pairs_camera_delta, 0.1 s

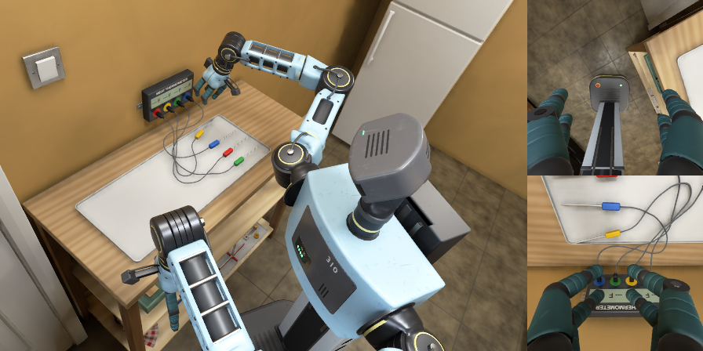R -186 -266 1189, -45 42 79, -59 52 -62, 28, tips 18 -22 131, 19 22 131, -19 22 131, -19 -22 131. L -177 230 726, -19 65 74, -40 -74 55, 112, tips 19 66 131, 19 -66 131, -19 -66 131, -19 66 131. Base. Camera 948, 19 -65 -74

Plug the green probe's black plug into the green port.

done
